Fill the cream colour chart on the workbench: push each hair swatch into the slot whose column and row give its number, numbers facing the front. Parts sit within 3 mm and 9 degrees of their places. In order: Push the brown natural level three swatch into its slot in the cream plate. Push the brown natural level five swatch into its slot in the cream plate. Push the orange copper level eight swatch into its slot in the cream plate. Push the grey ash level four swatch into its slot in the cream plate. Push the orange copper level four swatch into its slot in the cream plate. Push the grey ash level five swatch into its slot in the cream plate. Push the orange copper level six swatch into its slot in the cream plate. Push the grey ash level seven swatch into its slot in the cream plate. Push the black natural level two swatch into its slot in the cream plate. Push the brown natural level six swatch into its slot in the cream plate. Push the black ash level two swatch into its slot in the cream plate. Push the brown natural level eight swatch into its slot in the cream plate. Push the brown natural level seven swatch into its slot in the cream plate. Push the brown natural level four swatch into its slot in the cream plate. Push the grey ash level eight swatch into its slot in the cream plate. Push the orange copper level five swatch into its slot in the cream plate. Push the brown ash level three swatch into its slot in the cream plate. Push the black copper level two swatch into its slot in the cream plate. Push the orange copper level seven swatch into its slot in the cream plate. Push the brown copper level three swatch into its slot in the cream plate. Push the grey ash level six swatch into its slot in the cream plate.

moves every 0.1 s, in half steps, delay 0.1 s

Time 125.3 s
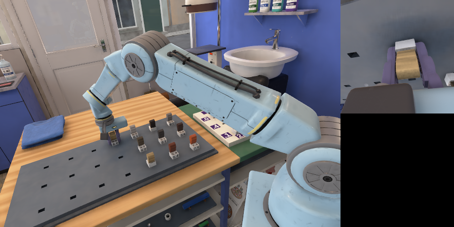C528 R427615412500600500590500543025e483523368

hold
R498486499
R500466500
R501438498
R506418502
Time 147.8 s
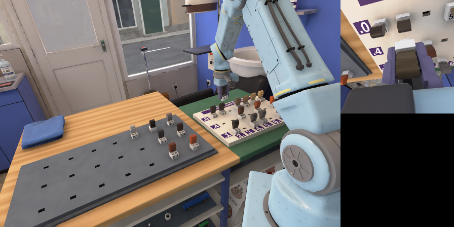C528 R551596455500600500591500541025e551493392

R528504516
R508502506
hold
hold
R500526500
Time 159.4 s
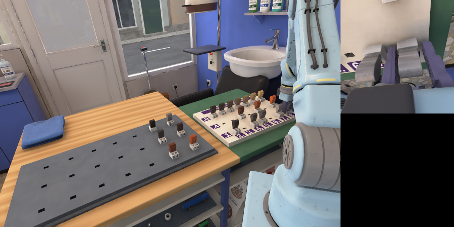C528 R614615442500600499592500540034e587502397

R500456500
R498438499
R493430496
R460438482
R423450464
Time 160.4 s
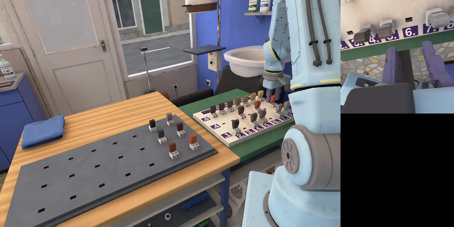C528 R584594429500600500591501541034e566480377

R385498451
R386500449500498500500
R389502449
R386504449
R386504449
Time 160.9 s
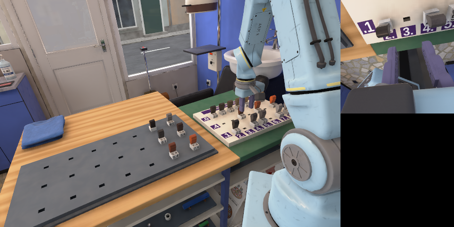C528 R553594415500600500591500542034e550475367

R386506449500498500500
R388508450
R386508449
R386508449
R389510449499498502500
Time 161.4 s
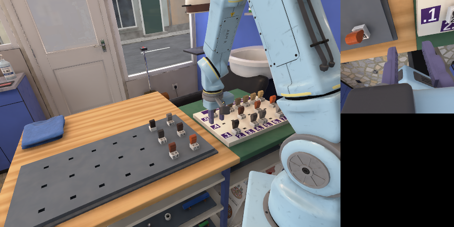C528 R521596401500600500591500542034e534475359

R388512450
R389512452
R395514451
R417512462
R444508474
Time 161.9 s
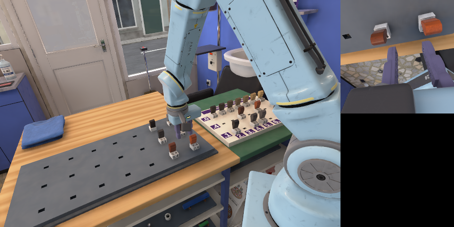C528 R492599387500600500590500543034e518479352

R473504488
hold
hold
hold
R500524500
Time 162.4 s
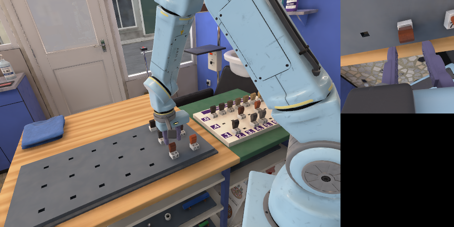C528 R487600385500600500590500543034e516480352

R500550503500498500500
R500560503
R502556501
R502540501
R503524503500500500466
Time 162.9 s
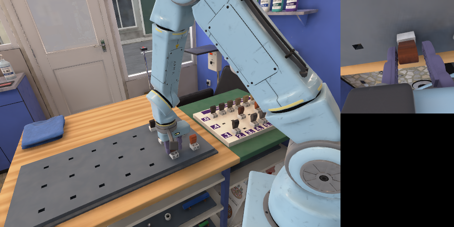C528 R487613385500600500590500544034e509488360

R503510500
R502502501
R502500501
hold
hold
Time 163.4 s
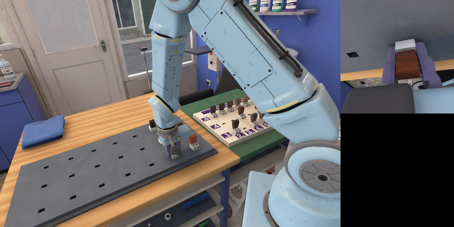C528 R488615386500600500590500544025e509489361

hold
hold
R500486500
R500468500
R500444500
R503424503
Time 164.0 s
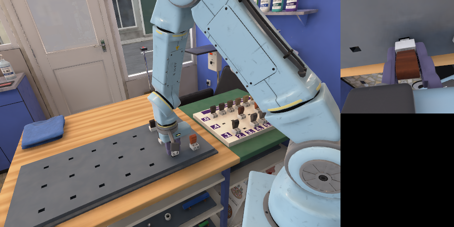C528 R488608386500600500590500544025e512484357

R526418516
R551426535
R577448554500502500500
R592470564
R598486569
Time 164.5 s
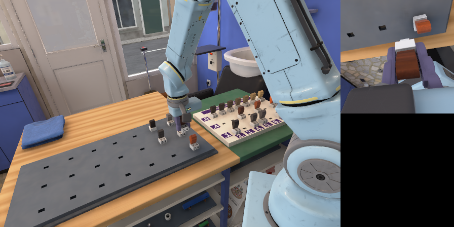C528 R503591396500600500590500543025e529475354

R598492569
R601498569501502498500
R600502568
R597504568500502500500
R600506568500502500500
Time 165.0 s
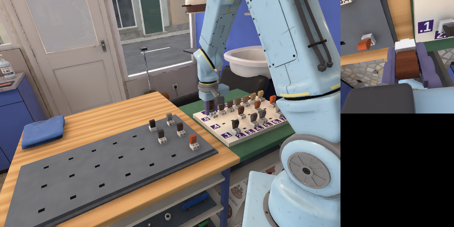C528 R530591415500600500591500542025e541476365

R601508569
R601510569501502498500
R600510571
R598512569500502500500
R597514565
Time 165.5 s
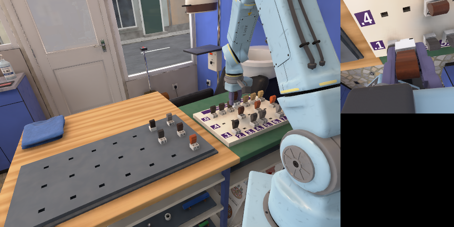C528 R558593434500600500591500541025e553482379

R592516561
R571512549
R547508534
R524504518
hold
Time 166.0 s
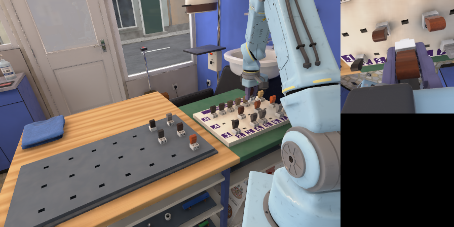C528 R575596446500600500591500541025e561489388

hold
hold
R498528499500502500500
R500554497
R500566500
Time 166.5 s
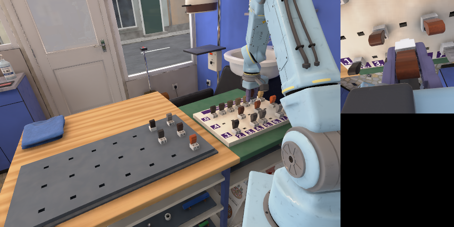C528 R575602445500600499592500540025e562492391

R500560500
R500546500
R500532500
R501526498
R500522500
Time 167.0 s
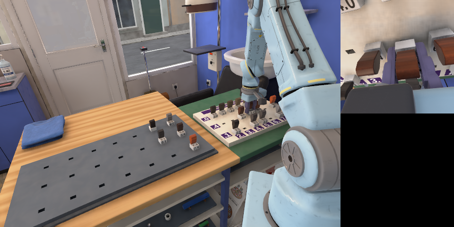C528 R575614445500600500592500540025e563498398

R500514500
hold
hold
R497502497500500500510
R494498498500500500509
hold
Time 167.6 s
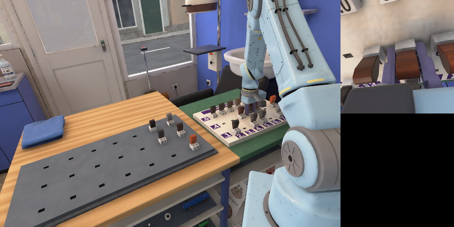C528 R574615445500600500592500540033e562499398

hold
hold
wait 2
R500476500
R500450500
R497432497
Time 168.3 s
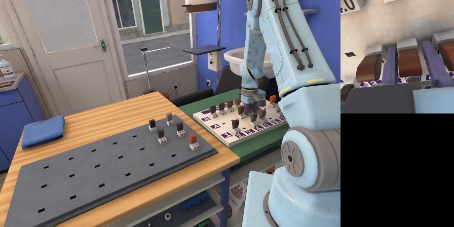C528 R574612445500600500592500540034e562495395

R488426495
R450434482
R412448465
R385468456
R381484455500498500500
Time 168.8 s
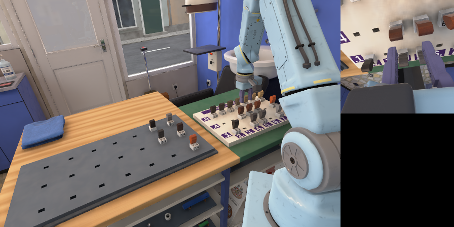C528 R561595440500600500592500540034e552485382

R377494454
R378498453
R375502453499498502500
R378506455
R378510453500498500500
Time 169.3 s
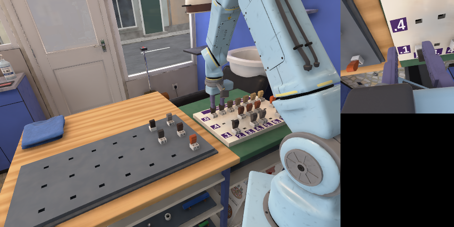C528 R527594427500600500591500541034e535482373

R378510453500498500500
R379510454
R378514455500498500500
R378516455
R387516458
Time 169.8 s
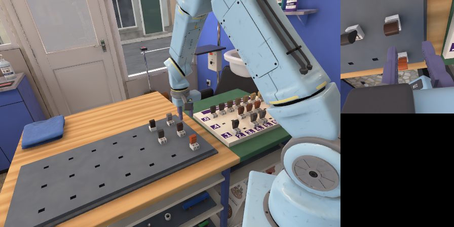C528 R494597414500600500590500543034e517486365

R412514465
R440510476
R469504487
R490500497499498502500
hold
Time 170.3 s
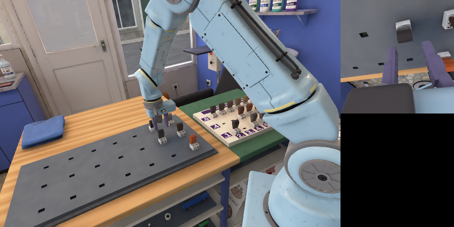C528 R476600407500600500590500543034e509489362

hold
R500526500
R500550500
R499562502
R502556501
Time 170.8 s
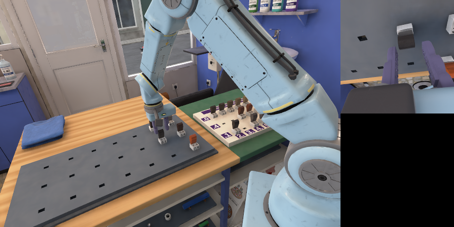C528 R476607408500600500590500544034e506494366

R503542500
R502524501500500500466
R502510501
R503502503
hold
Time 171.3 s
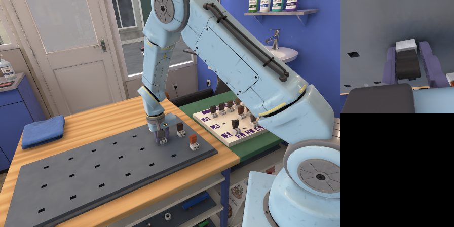C528 R476615408500600500590500544026e504497369

hold
hold
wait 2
R500486500
R500466500
R500438500
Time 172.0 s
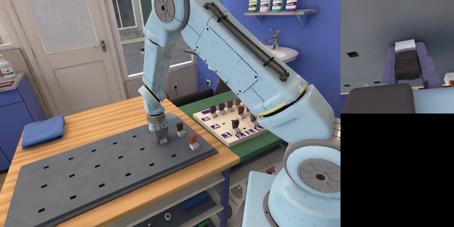C528 R477613408500600500590500544025e505495367

R506418499
R536414504
R572422508
R601448514
R619474516500502500500
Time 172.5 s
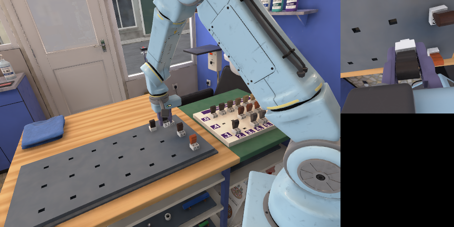C528 R487592409500600500590500544025e520482361

R626492517
R629500517
R629506517501502498500
R629510517
R626512517500502500500
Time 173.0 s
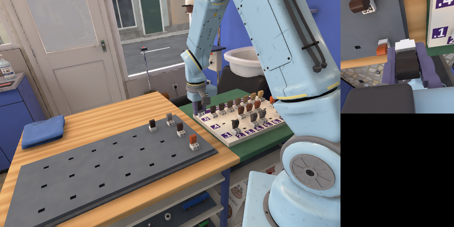C528 R522591414500600500591500542025e537477364

R626514517
R624518517500502497500
R618518515500502497500
R592514512
R565508507
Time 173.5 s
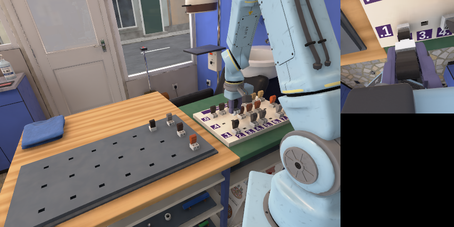C528 R555595418500600500591500541025e552478372

R530504504
R509502502
hold
hold
R500528500
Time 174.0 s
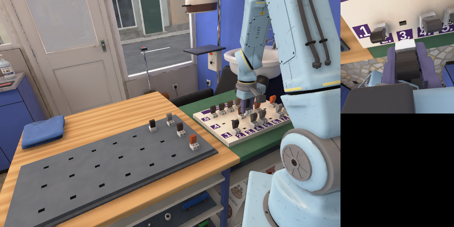C528 R561596419500600500591500541025e554478373

R500554500497502500500
R502564501
R500562500
R500548500
R500530500
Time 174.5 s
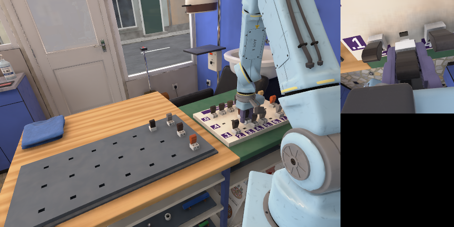C528 R561611419500600498592501540025e555486385

R501524498
R500522500
R500516500
hold
hold
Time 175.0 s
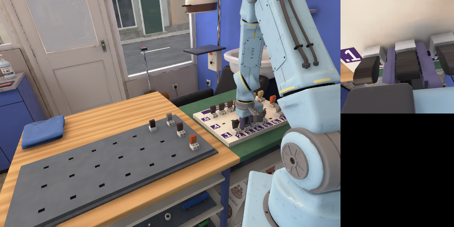C528 R561615419500600499592500540025e555489388

R498502499500500500510
R494498498500500500509
hold
hold
hold
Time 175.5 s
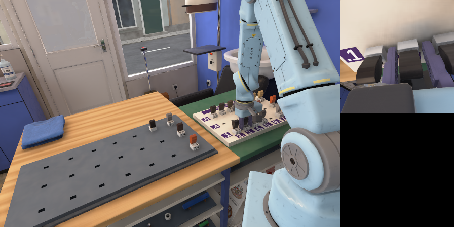C528 R560615419500600499592500540034e555489388

hold
hold
R500478500
R500456500
R500438500
R493430502500502500500
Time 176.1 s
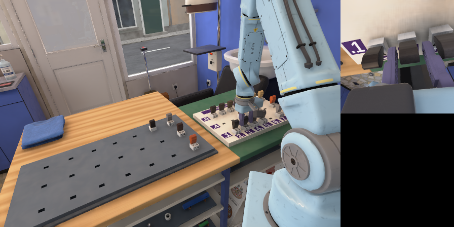C528 R560607419500600499592500540034e554484381

R464432506500516500500
R433442512500532500500
R420464514500552500500
R428482515500570500500
R433494512499578502500
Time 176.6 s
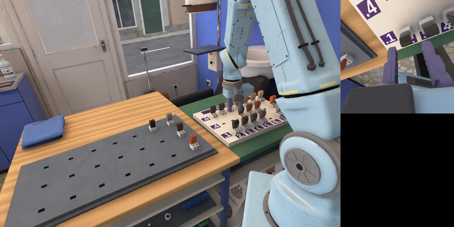C528 R545594421500600499600500503034e542479371

R434498513499578502500
R437500513500578500500
R436500511500580500500
R436502511500578500500
R436502511500578500500
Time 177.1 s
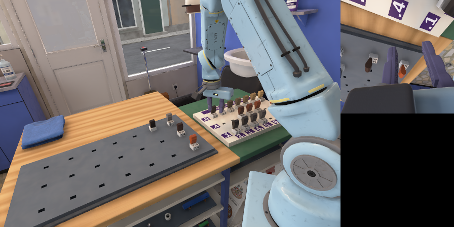C528 R527594425500600499575500434034e525484368

R436504511500578500500
R436504511500578500500
R437506513500578500500
R436506511502578501500
R436506511502578501500
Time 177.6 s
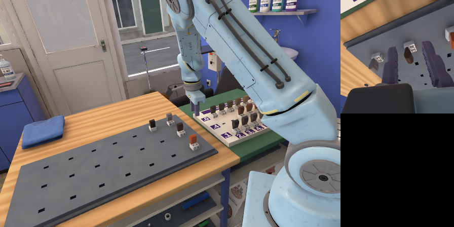C528 R509595428500600500511500401034e506492364

R439506511500578500500
R439508511499578502500
R437510513499578502500
R439510511500576500500
R436510511500578500500
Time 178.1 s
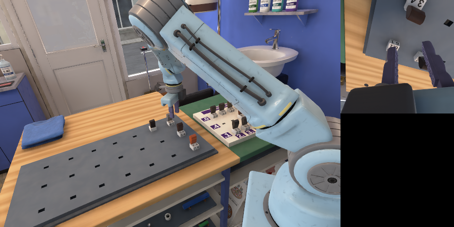C528 R492597431500600500440500420034e489506360

R427510512500574500500
R419512516500566500500
R427512512500542500500
R445510509500518500500
R472504505
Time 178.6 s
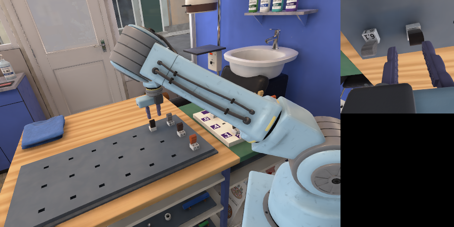C528 R473600434501600500410500457034e479521358

R490500502502500501500
R500500500
hold
hold
hold
R500524500
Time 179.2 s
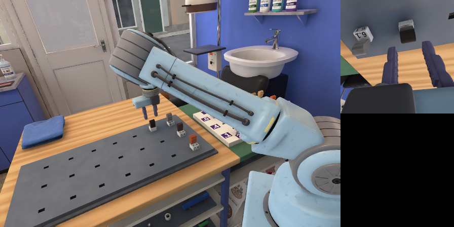C528 R472600434500600500410500457034e479521358

R498550499
R497562497
R498556499
R500540500
R498524499500500500466
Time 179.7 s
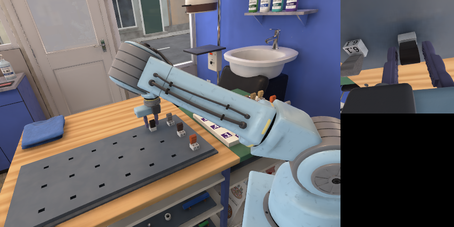C528 R472613434500600500410500457034e476529360

R497510497
hold
R500500500
hold
hold
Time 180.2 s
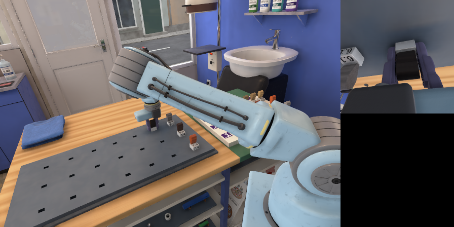C528 R471615434500600500410500457025e476530360

R500484500
R500464500
R500436500
R504416501500496500500
R530412499500476500500
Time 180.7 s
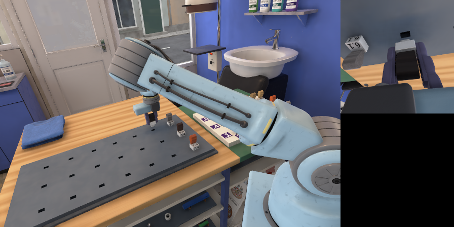C528 R471602434500600500410500456025e478522358

R555426497500454500500
R562454497500436500500
R558478499498424499500
R557492501498418499500
R558494499500416500500
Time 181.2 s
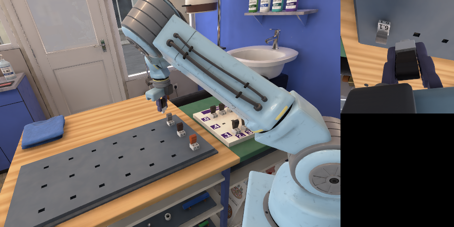C528 R487591433500600500453500412025e492504360

R557498498500418500500
R557500498501416498500
R557502498501416498500
R557502498500416500500
R557504498500418500500
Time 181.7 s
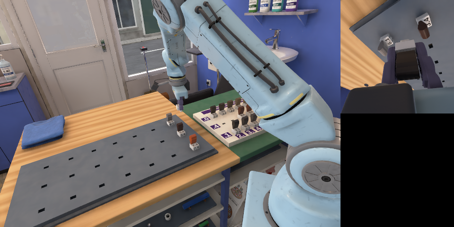C528 R502591433500600500530500405025e507493366

R557506498500418500500
R557506498501416498500
R555506499501416498500
R557506498498416499500
R557506498498418499500
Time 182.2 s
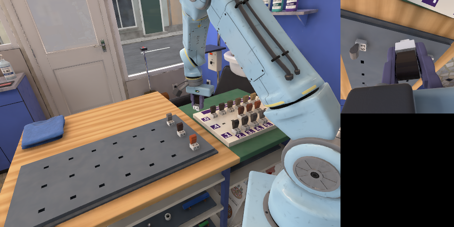C528 R518592432500600500589500454025e523486372

R557508498501416498500
R557508498503416500500
R562510497500418500500
R569512498500422500500
R567510498500448500500
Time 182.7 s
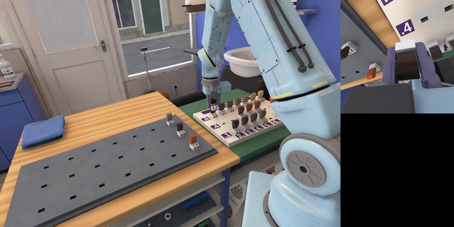C528 R535595432500600500595500530025e540483377

R555508497500476500500
R533506499
R511502499501498498500
R500500500
hold
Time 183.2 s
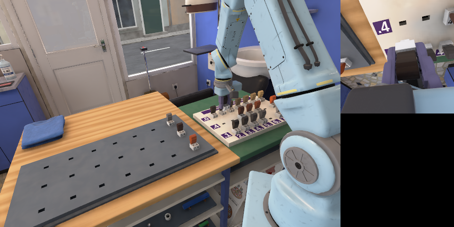C528 R542596431500600500591500540025e544483378

R502504501
R500528500497500500500
R500552500
R500564503
R500564500
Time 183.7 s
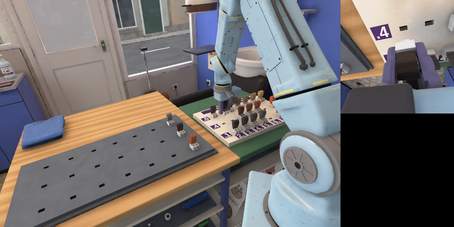C528 R543606432500600499591500541025e544488384

R500548500500502500500
R500532500
R500524500
R500522500
R500514500
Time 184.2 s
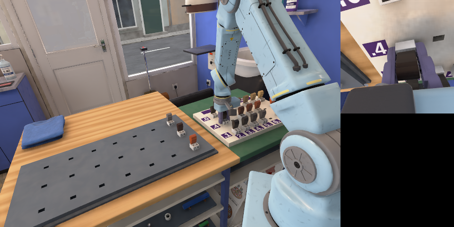C528 R542615432500600499592500540025e543494391

hold
hold
R498502499500500500510
R494498498500500500509
hold
